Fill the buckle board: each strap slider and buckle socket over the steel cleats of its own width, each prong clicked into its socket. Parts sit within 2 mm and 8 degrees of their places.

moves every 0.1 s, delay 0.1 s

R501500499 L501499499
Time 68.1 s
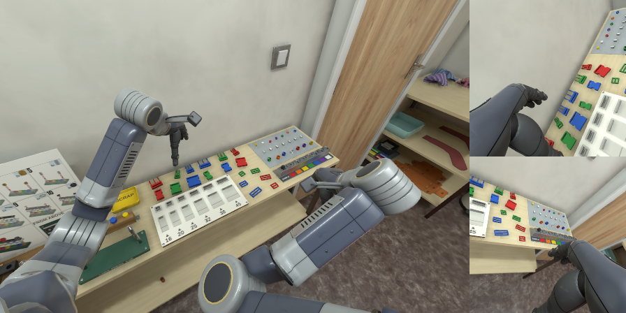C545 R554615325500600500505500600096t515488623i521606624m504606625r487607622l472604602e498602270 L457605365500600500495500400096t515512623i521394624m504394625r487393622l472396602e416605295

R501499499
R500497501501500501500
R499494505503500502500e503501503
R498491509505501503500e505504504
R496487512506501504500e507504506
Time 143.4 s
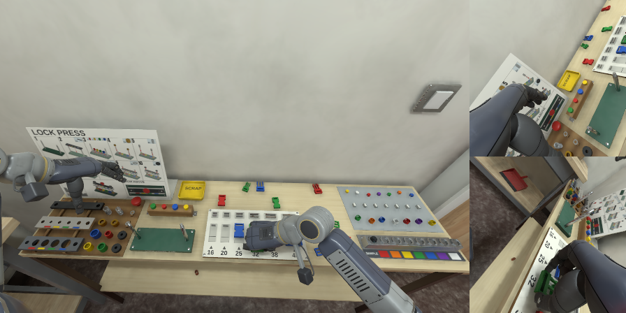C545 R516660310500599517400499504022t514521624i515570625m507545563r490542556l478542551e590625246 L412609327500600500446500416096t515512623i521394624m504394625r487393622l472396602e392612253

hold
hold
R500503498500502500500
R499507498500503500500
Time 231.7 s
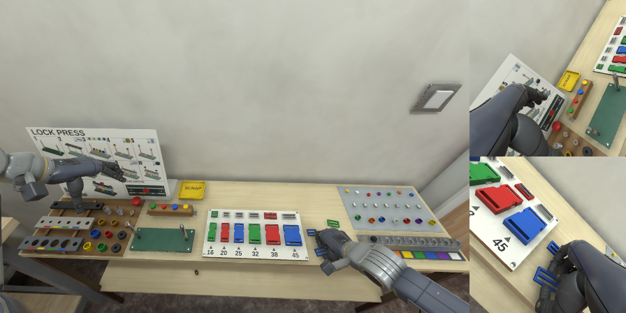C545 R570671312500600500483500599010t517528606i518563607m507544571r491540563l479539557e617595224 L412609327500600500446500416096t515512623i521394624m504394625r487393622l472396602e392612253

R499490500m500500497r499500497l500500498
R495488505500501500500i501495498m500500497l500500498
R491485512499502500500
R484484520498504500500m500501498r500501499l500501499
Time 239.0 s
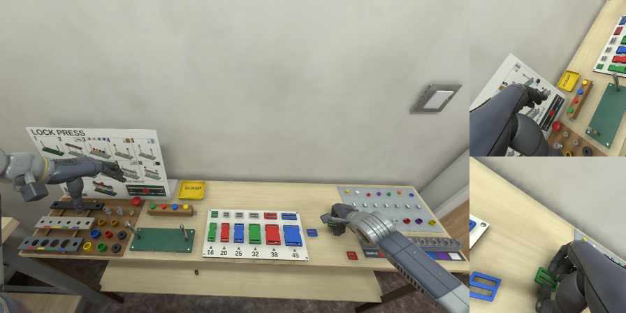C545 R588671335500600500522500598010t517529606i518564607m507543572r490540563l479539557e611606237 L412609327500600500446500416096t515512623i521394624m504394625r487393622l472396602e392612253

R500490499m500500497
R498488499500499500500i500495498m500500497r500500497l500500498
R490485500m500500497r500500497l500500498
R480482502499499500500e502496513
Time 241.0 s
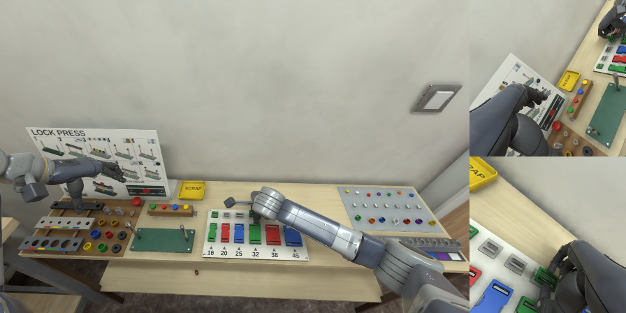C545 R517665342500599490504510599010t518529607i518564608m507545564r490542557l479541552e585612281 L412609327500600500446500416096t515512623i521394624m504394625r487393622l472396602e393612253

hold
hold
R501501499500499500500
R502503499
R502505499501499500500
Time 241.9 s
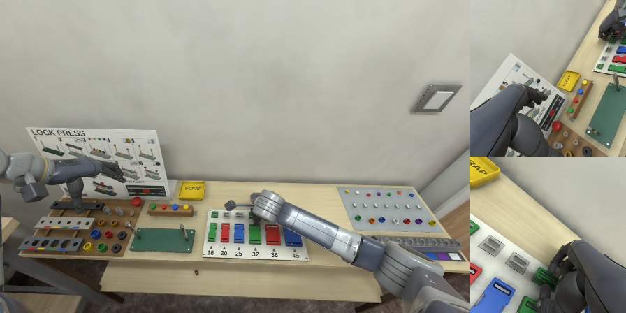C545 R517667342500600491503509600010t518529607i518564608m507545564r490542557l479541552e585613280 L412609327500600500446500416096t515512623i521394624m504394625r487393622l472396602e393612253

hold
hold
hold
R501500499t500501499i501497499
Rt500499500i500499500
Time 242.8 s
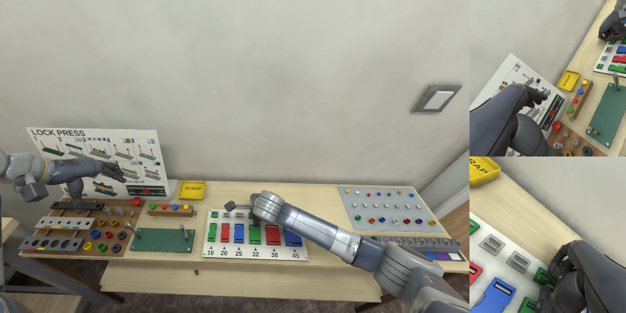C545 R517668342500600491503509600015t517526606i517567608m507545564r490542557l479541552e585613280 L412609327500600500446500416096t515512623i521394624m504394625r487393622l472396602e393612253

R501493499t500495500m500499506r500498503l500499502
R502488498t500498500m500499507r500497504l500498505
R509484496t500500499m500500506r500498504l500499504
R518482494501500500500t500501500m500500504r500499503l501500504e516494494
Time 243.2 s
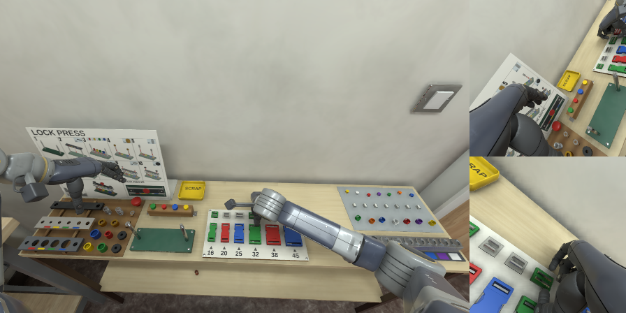C545 R518664342500600491503509600020t517522607i517570608m507543570r490540561l478539556e586613280 L412609327500600500446500416096t515512623i521394624m504394625r487393622l472396602e393612253

R529485490502500500500r500500502l501500502e525495484
R539490487502499500500m500500502r500500502l500500502e530497472
R544495486502499500500r500500502l500500501e530497465
R544498485502499500500r500500502e529495463
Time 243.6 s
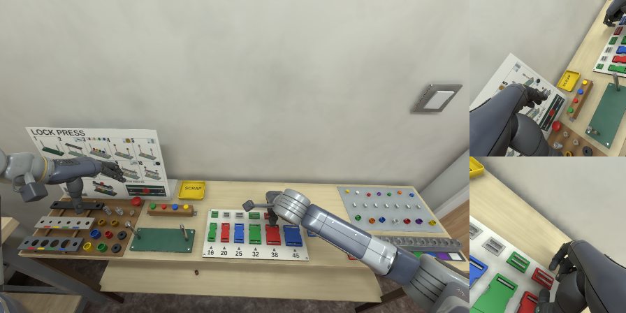C545 R532659338500600494502506600019t517523607i517570608m507543574r490540564l478539559e596611272 L412609327500600500446500416096t515512623i521394624m504394625r487393622l472396602e392612253

R543500485502499500500e527493462
R543501486502500500500r500501501e524490461
R544504486502500500500e521488461
R542508486502499500500e518487462
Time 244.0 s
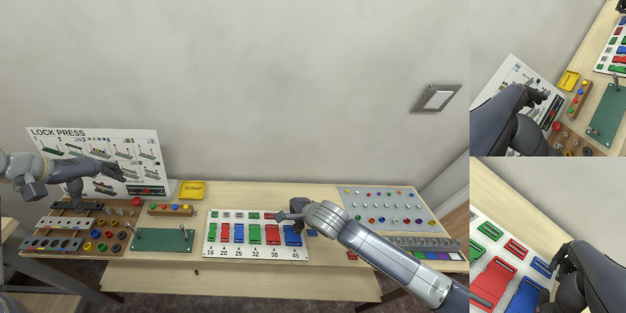C545 R551659332500600497501503600019t517523607i517570608m507543574r490540566l479539559e608608255 L412609327500600500446500416096t515512623i521394624m504394625r487393622l472396602e392612253

R535511489502499500500e512490469
R526513492e507493478
R517512494501500499500e503496487
R509509496
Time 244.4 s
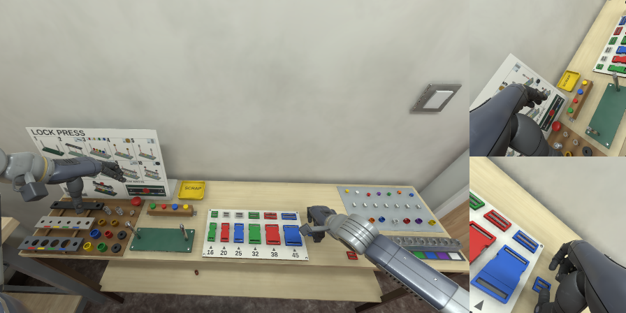C545 R565664328500600500500500600019t517523607i517570608m507543574r490540566l479539559e613603240 L412609327500600500446500416096t515512623i521394624m504394625r487393622l472396602e392612253

R504505498
hold
hold
hold
R500504499
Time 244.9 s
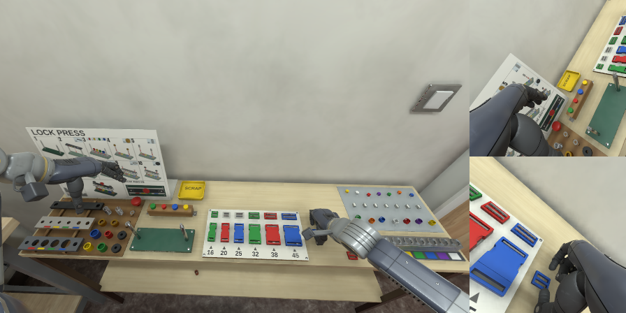C545 R566666327500600500500500600019t517523607i517570608m507543574r490540566l479539559e614603238 L412609327500600500446500416096t515512623i521394624m504394625r487393622l472396602e392612253

R500508499
R500510500
R500509500
R501507499
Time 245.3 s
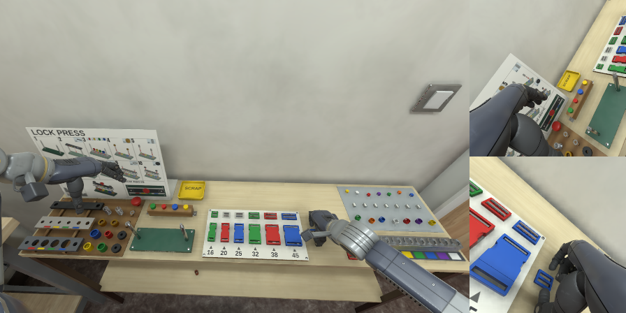C545 R566669327500600500500500600019t517523607i517570608m507543574r490540566l479539559e613604238 L412609327500600500446500416096t515512623i521394624m504394625r487393622l472396602e392612253

R500504499
R500502499
hold
hold
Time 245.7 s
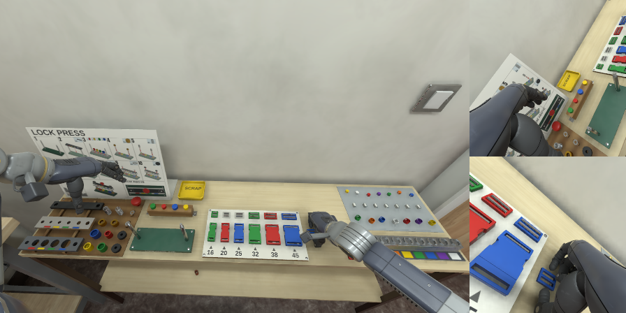C545 R566671327500600500500500600019t517523607i517570608m507543574r490540566l479539559e612605238 L412609327500600500446500416096t515512623i521394624m504394625r487393622l472396602e392612253

Rt501505500i501495500
hold
hold
Ri500495501
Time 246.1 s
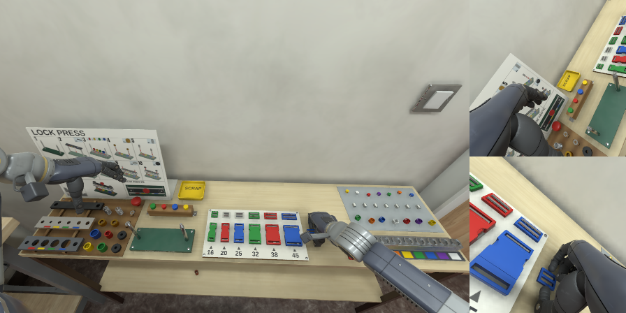C545 R567671327500600500500500600013t517527607i518566607m507543574r490540566l479539559e612605238 L412609327500600500446500416096t515512623i521394624m504394625r487393622l472396602e392612253

Rt500502500
Rt500501500i500498500
Rt499500499i500499499m500500499
Rt500502498i501498498m500500497r500500497l500500497
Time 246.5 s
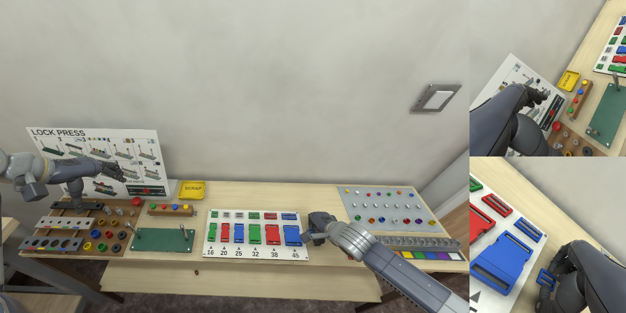C545 R567671327500600500500500600011t517528607i518564608m507543574r490540566l479539559e612605238 L412609327500600500446500416096t515512623i521394624m504394625r487393622l472396602e392612253

R500499499l501500497
R500495499t500504499i500496499m500500497r500500497
R500492499t500503499i500496499m500500497r500500497l501501498
R500490499m500500497l500500498
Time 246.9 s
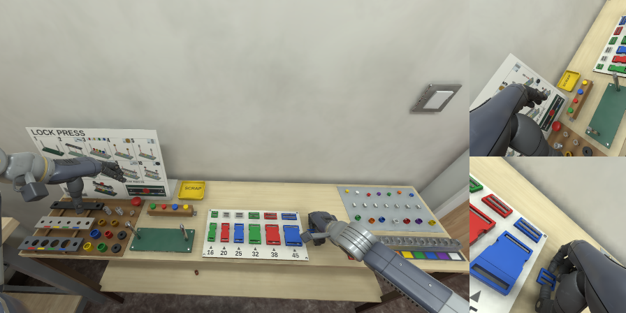C545 R566670327500600500500500600010t518529606i518564607m507543571r490540563l479539556e612605238 L412609327500600500446500416096t515512623i521394624m504394625r487393622l472396602e392612253

R496487500m500500497r500500497l500500498
R488484503i501495498m500500497r500500497l500500498
R476482506499501500500
R466482508498501500500t500502499m500501497r500501498l500501499e490509531
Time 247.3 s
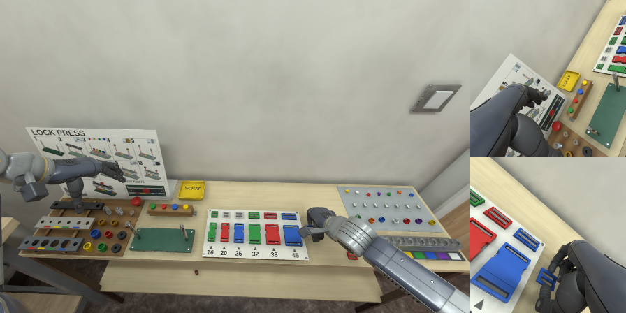C545 R563664328500600500501500600010t518529606i518564608m507543567r490540559l479540554e613604240 L412609327500600500446500416096t515512623i521394624m504394625r487393622l472396602e392612253

R459484509498500500500e486510538
R455489510498500500500e479513541
R452494511498501500500r499501499l500501499e473514542
R452498511498501500500e470511542
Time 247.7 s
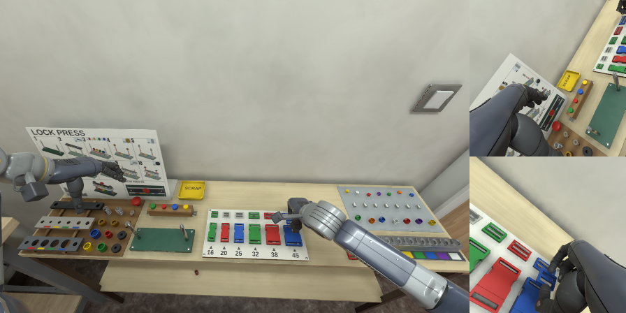C545 R544658333500600496501504600010t518529607i518564608m507544565r490541558l479541553e606609255 L412609327500600500446500416096t515512623i521394624m504394625r487393622l472396602e392612253

R452500511498501500500e468507541
R452500511498501500500e466504540
R452500511498500500500e465501537
R453502510498500501500e464499534
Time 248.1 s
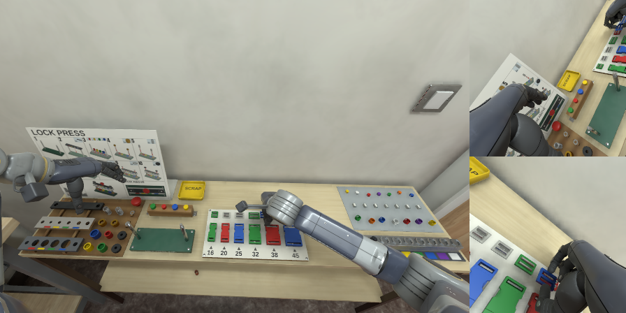C545 R523659338500600492503508600010t518529607i518564608m507544565r490542557l478542552e592613273 L412609327500600500446500416096t515512623i521394624m504394625r487393622l472396602e392612253

R458506509e467498528
R467510507500500500500
R479511505500500500500
R489510502
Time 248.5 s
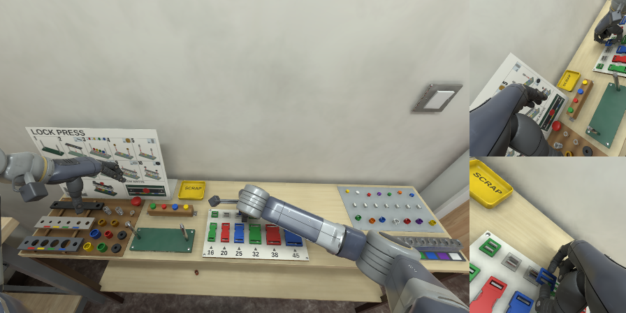C545 R506662342500600490503510599010t518529607i518564608m507544565r490542557l478542552e578612286 L412609326500600500446500416096t515512623i521394624m504394625r487393622l472396602e393612253

R496507500500500501500
hold
hold
hold
hold
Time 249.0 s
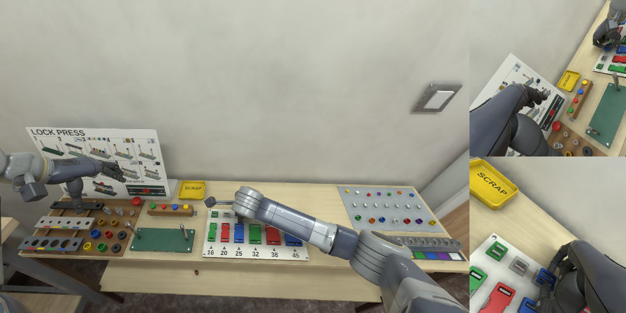C545 R504664343500599490504510599010t518529607i518564608m507544565r490542557l478542552e575613287 L412609327500600500446500416096t515512623i521394624m504394625r487393622l472396602e392612253

hold
R501500499
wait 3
R501501499500499500500
R501503499500498500500
R501505499
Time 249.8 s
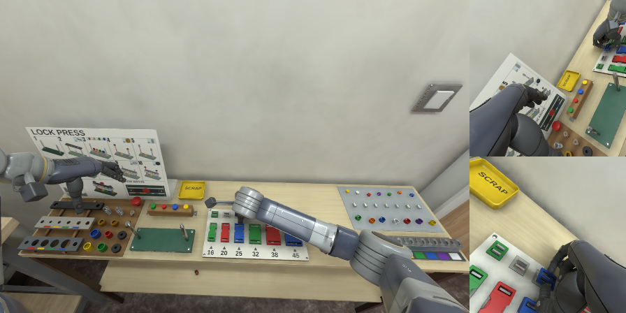C545 R504665343500599490503510599010t518529607i518564608m507544565r490542557l478542552e575613287 L412609327500600500446500416096t515512623i521394624m504394625r487393622l472396602e392612253

R501505499
R501504499
R501503499
R501502499
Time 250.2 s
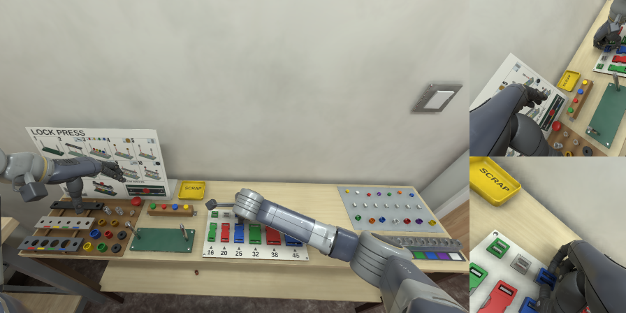C545 R504667343500599490502510599010t518529607i518564608m507544565r490542557l478542552e575613286 L412609327500600500446500416096t515512623i521394624m504394625r487393622l472396602e392612253

hold
hold
R500500499t499501499i500496499
Ri500499500
R501500499t500499500i500501500
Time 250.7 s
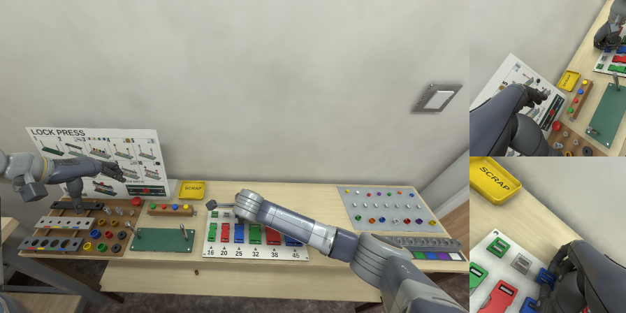C545 R504668343500599490502510599010t518529607i518564608m507544565r490542557l478542552e575614286 L412609326500600500446500416096t515512623i521394624m504394625r487393622l472396602e392612253

Rt500497500i500502499
R501498499t500496500i500504499
R501497499t500495500i500505500
R501492499i499504500m500499504r500499504l500499502
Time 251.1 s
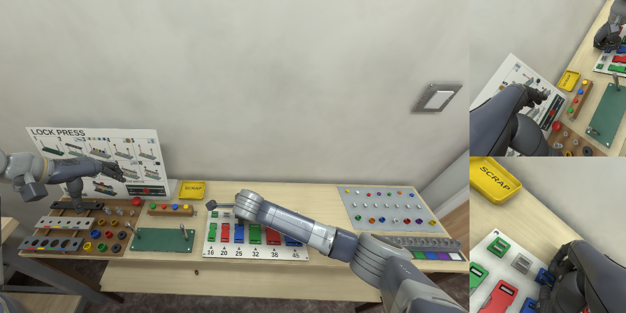C545 R504668343500599490502510599014t518527606i518566607m507544565r490542557l478542552e575614286 L412609327500600500446500416096t515512623i521394624m504394625r487393622l472396602e392612253

R503486499t499498500m500500506l501497503
R511482495m500500506l500499503e511495499
R522482490501500500500m500500505r500500502e520497492
R535486485m500500504r500500502l500500502e530501479
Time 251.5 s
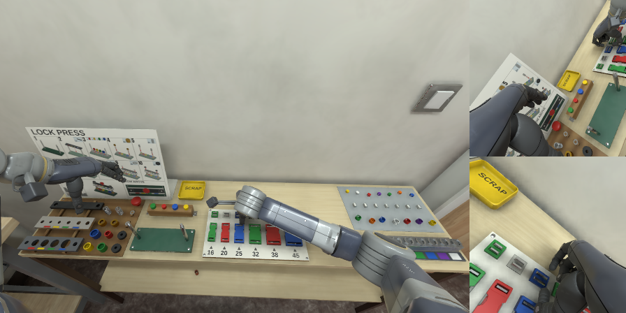C545 R506663342500599490502510599019t517523606i517570607m507544570r490541561l478539555e577612286 L412609327500600500446500416096t515512623i521394624m504394625r487393622l472396602e393612253

R545491482501500500500r500500502e536504469
R549495480502500500500r500500502e537503462
R549498480r500500502l501500502e536500458
R549500480501500500500r500500502e534495456
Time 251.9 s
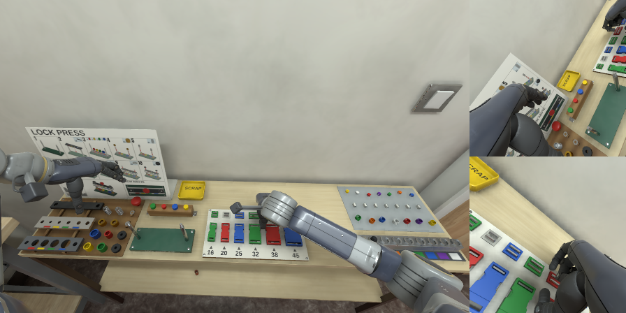C545 R524658335500600493502507600019t517523606i517570607m507544574r490541563l478539557e592614273 L412609327500600500446500416096t515512623i521394624m504394625r487393622l472396602e392612253

R550501480501500500500r500500502e533491455
R550500480501500500500l500500502e531486454
R550499480501500500500l500500501e528482454
R550499480501500500500e525477454
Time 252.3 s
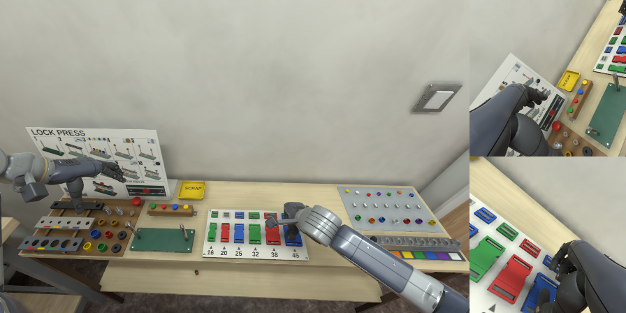C545 R545658326500600495501505600019t517523606i517570607m507544574r490541566l479539559e607610252 L412609327500600500446500416096t515512623i521394624m504394625r487393622l472396602e392612253

R550500480501501500500e522474455
R550500480502501500500e517471455
R549501480e514468458
R549503481501500499500
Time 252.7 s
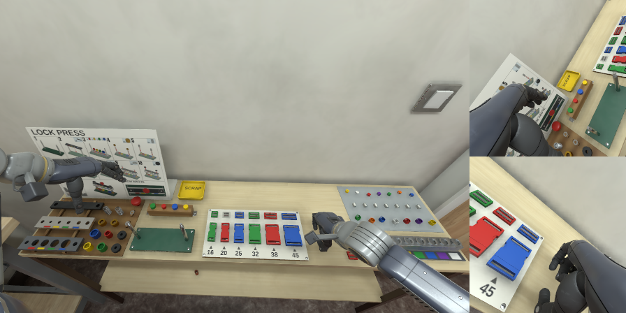C545 R567658318499600497502503600019t517523606i517570607m507544574r490541566l479539559e616599231 L412609327500600500446500416096t515512623i521394624m504394625r487393622l472396602e392612253

R547507482501500499500
R539512484501500500500
R530514488
R519513492501500500500
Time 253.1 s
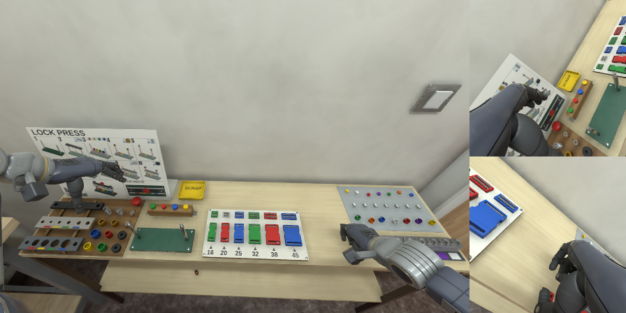C545 R587662310500600499502501600019t517523606i517570607m507544574r490541566l479539559e619586217 L412609327500600500446500416096t515512623i521394624m504394625r487393622l472396602e392612253

R511510495
R505505497
hold
hold
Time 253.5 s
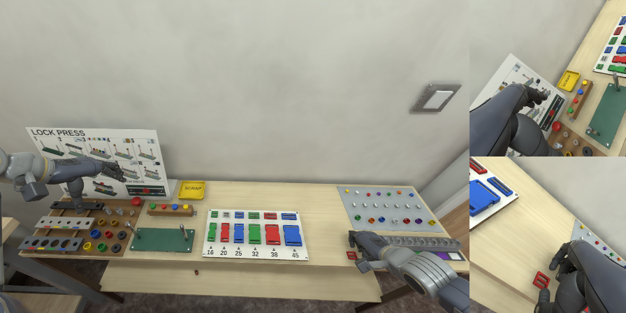C545 R593666308500600500502500600019t517523606i517570607m507544574r490541566l479539559e619584214 L412609327500600500446500416096t515512623i521394624m504394625r487393622l472396602e392612253

hold
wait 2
R498500500
hold
hold
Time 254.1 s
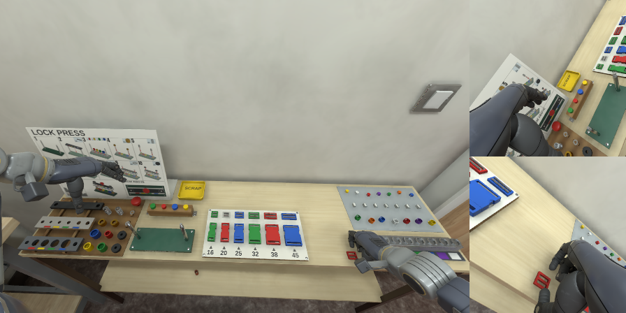C545 R592666308500600500502500600019t517523606i517570607m507544574r490541566l479539559e619584214 L412609327500600500446500416096t515512623i521394624m504394625r487393622l472396602e392612253

hold
R501500500500502500500
R503501500500504500500
R502504500
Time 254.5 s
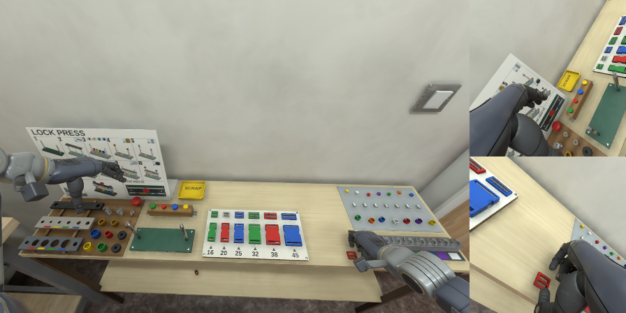C545 R593666308500600500504500600019t517523606i517570607m507544574r490541566l479539559e618585214 L412609327500600500446500416096t515512623i521394624m504394625r487393622l472396602e392612253

R500508499
R500509499
R500509499
R500507499
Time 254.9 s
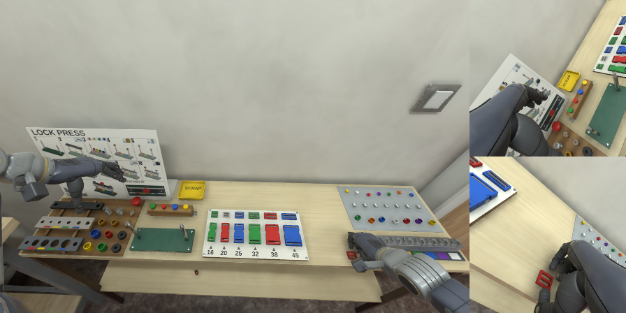C545 R593670308500600500505500600019t517523606i517570607m507544574r490541566l479539559e617588214 L412609327500600500446500416096t515512623i521394624m504394625r487393622l472396602e392612253

R500504499
hold
R500501499i500501501
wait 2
Rt500505500i500496501
hold
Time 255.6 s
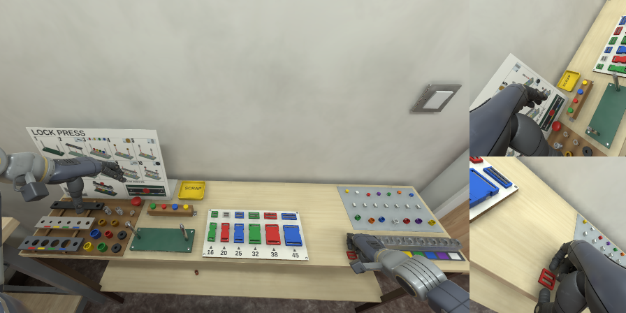C545 R593671308500600500505500600019t517523606i517570607m507544574r490541566l479539559e616590214 L412609327500600500446500416096t515512623i521394624m504394625r487393622l472396602e392612253

Rt501504500i501496501
Rt501502500i501495500
hold
Rt500502500i500498500
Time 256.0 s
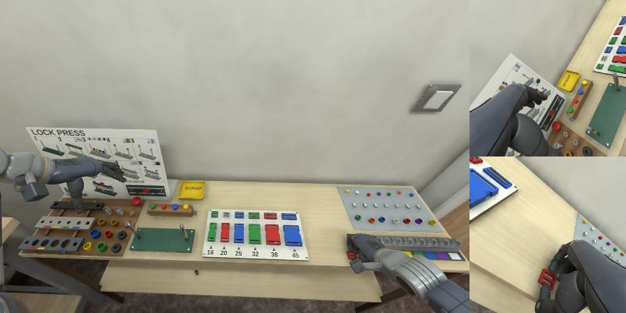C545 R593671308500600500505500600012t517528606i518565607m507544574r490541566l479539559e616590214 L412609327500600500446500416096t515512623i521394624m504394625r487393622l472396602e392612253

Rt500499500
Rt500502499i500498499m500500497r500500497l500500497
R500499499l501500497
R500495499t500504499i500496499m500500497r500500497
R500492499m500500497r500500497l501501498
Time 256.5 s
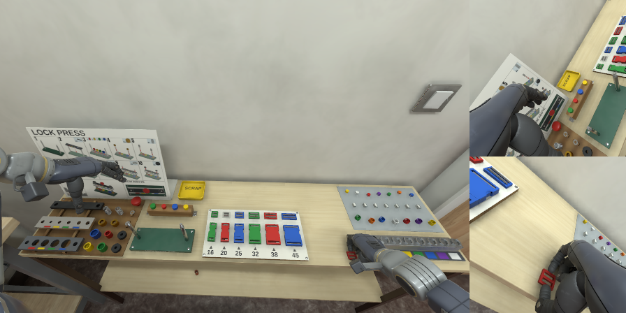C545 R593671308500600500505500600010t517529606i518564607m507544572r490541564l479539557e617590214 L412609327500600500446500416096t515512623i521394624m504394625r487393622l472396602e392612253

R500490499i501495499m500500497l500500498
R495487501m500500497r500500497l500500498
R486483504m500500497r500500497l500500498
R474481508e501506512
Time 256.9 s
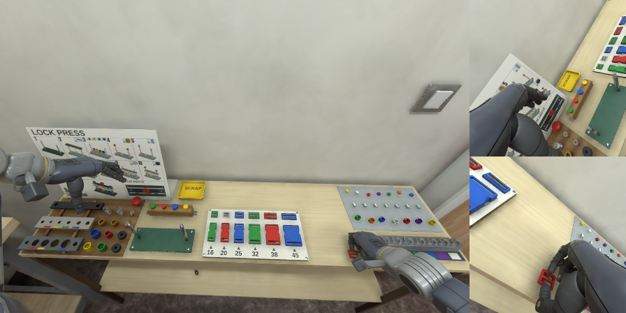C545 R592667309500600500505500600010t517529607i518564608m507544568r490541561l479540555e617588214 L412609327500600500446500416096t515512623i521394624m504394625r487393622l472396602e392612253

R463481513499500500500m500500497r500501498l500501498e499516521
R455485515498500500500e495527529
R451491516e491532536
R449496517499500500500
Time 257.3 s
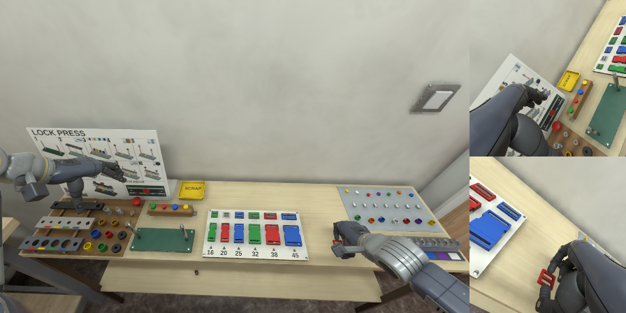C545 R577660314500600498505502600010t517529607i518564608m507544565r490541558l478541552e616595222 L412609327500600500446500416096t515512623i521394624m504394625r487393622l472396602e392612253

R449498517499499500500
R449499516498499500500
R449500517
R449500517499500500500e470523547
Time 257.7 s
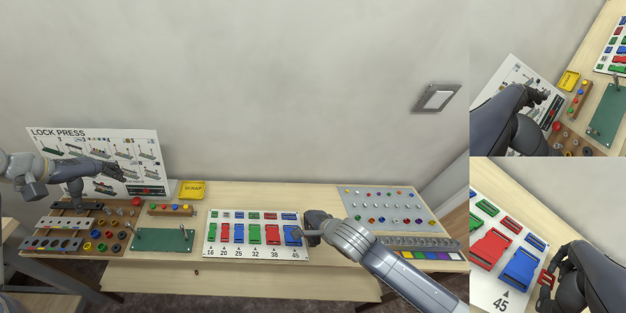C545 R555658322500600496505504600010t517529607i518564608m507544564r490541558l478541552e609609241 L412609327500600500446500416096t515512623i521394624m504394625r487393622l472396602e392612253

R449500516499500500500e468517546
R449500516e466513545
R449500516499499500500e464508545
R449499517e463502544
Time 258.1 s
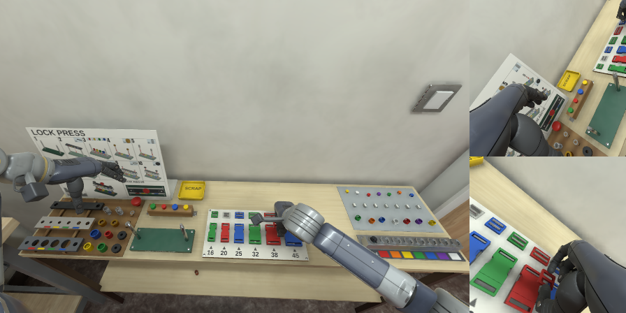C545 R532659329500600494505506600010t517529607i518564608m507544564r490541558l478541552e595617261 L412609327500600500446500416096t515512623i521394624m504394625r487393622l472396602e392612253

R448499517499500501500e462497543
R448500516499500501500e461493541
R449501515e460490537
R455504514500499500500
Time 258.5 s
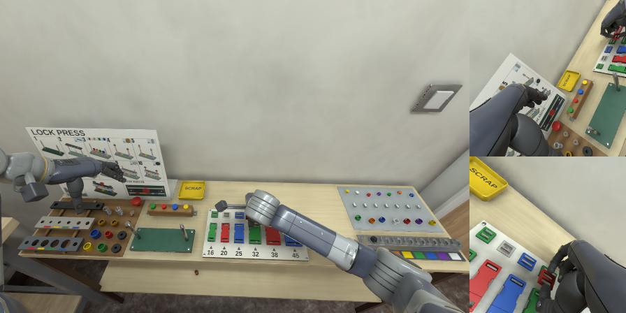C545 R509659337500600491505509599010t517529607i518564608m507544564r490541558l478541552e579616280 L412609327500600500446500416096t515512623i521394624m504394625r487393622l472396602e392612253

R464509511499499501500
R476512507
R488511503
R496507501
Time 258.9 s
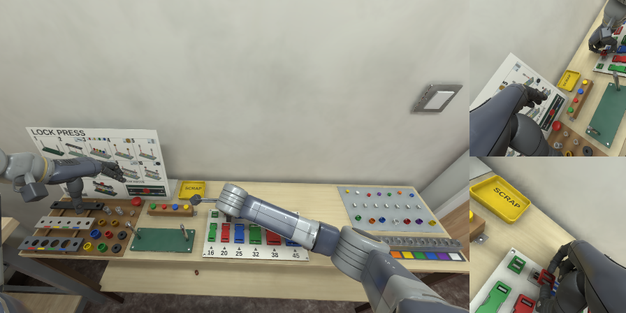C545 R493663343500599489504511599010t517529607i518564608m507544564r490541558l478541552e565613289 L412609326500600500446500416096t515512623i521394624m504394625r487393622l472396602e393612253

R499503500
hold
hold
hold
hold
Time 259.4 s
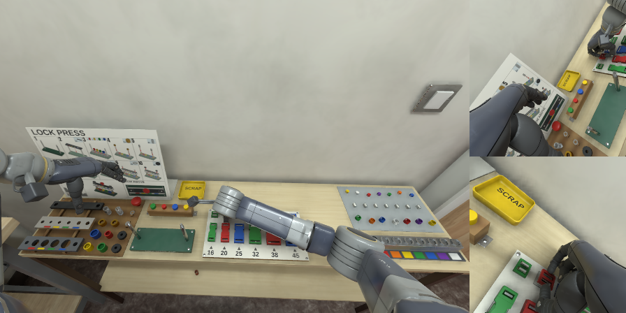C545 R492665343499599489504511599010t517529607i518564608m507544564r490541558l478541552e564614289 L412609327500600500446500416096t515512623i521394624m504394625r487393622l472396602e393612253

hold
R502499498
hold
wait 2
R501501499500499500500
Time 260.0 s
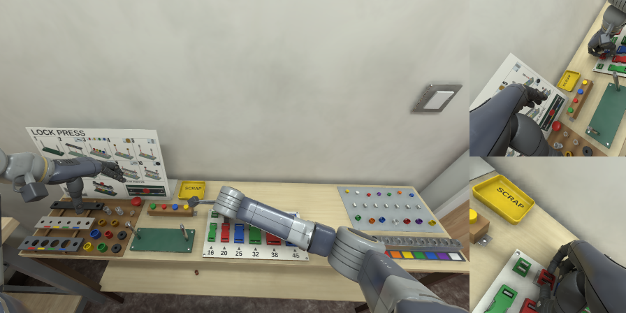C545 R492665343499599490504510599010t517529607i518564608m507544564r490541558l478541552e564614289 L412609327500600500446500416096t515512623i521394624m504394625r487393622l472396602e393612253

R502503500
R502504500
R501505499
R500505499
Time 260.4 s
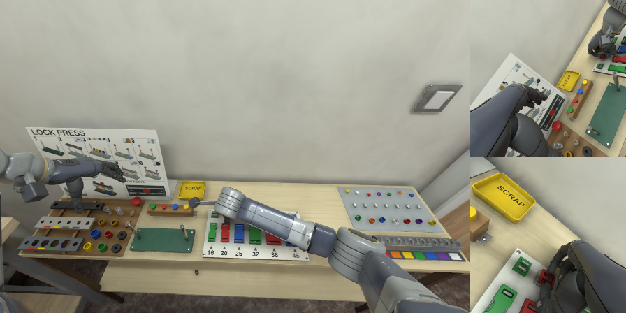C545 R492666343499599489503511599010t517529607i518564608m507544564r490541558l478541552e564614289 L412609327500600500446500416096t515512623i521394624m504394625r487393622l472396602e393612253

R500503499
R501501499
hold
hold
